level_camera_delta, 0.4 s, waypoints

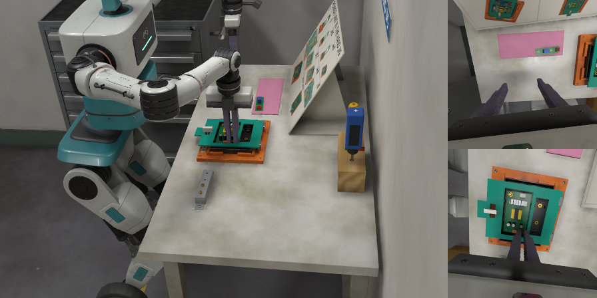R -43 952 1423, 0 100 0, 99 0 -16, 8. L -22 873 1804, 0 100 0, -7 0 -100, 82. Base. Camera 1000, -4 57 82, 100 7 0

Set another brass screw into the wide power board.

R500496500500500500507 L500500500 B500500500
